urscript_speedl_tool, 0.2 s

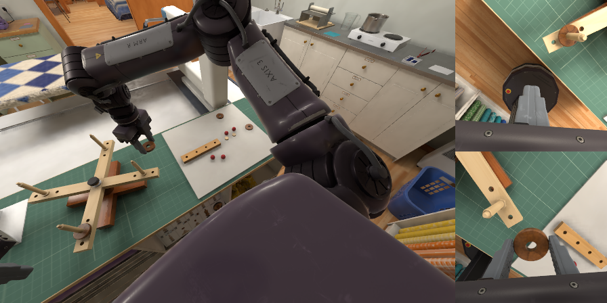R -291 433 342, 0 100 0, 21 0 98, 46. L -418 394 -19, 0 100 0, 27 0 96, 0. Base. Head -44 54. Camera 657, 0 81 59, 100 0 0

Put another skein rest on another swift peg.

speedl(in_tool([0.186, -0.147, -0.030, 0.00, 0.00, 0.00]), a=5) # right
rq_move(171) # right
speedl(in_tool([0.001, -0.002, 0.000, -0.01, -0.01, 0.00]), a=5) # left
rq_move(255) # left
set_base([0.000, 0.000, 0.00])
set_head([0.00, 0.00])
